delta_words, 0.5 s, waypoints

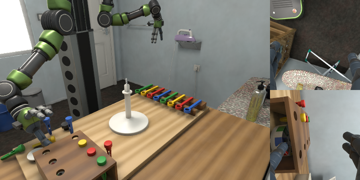R -268 320 425, 83 3 -55, 3 -100 -2, 108, tips 0 -63 146, 12 61 147, -12 62 146. L 168 189 1354, 0 100 0, 51 0 86, 126, tips 0 75 145, 12 -74 147, -12 -74 147. Base. Camera 449, -1 41 91, 100 3 0

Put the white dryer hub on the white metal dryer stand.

R right 27 down 5 near 28 tipaway 0 open 1t500500500i500500500m500500500 L right 0 B500500500
